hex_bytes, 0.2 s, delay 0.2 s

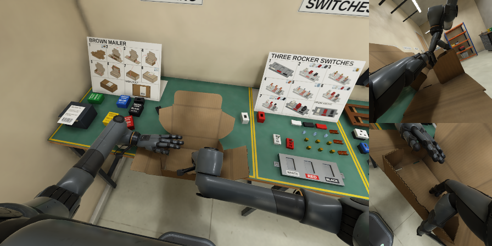R 57 664 271, 7 97 -23, -11 24 97, 96, tips 17 -9 123, 29 102 125, 6 104 123, -17 97 121. L -84 683 356, 61 76 -22, -79 61 -5, 27, tips 59 -103 74, 33 -143 96, 6 -151 104, -22 -145 96. Base. Head 10 52. Camera 1515, 0 79 62, 100 0 0

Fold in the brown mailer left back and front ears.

80080080080080080009A80080080080080080080080080080080080087382384B7FA7AA841BC2800800800800800800800826840800800800800800800800800
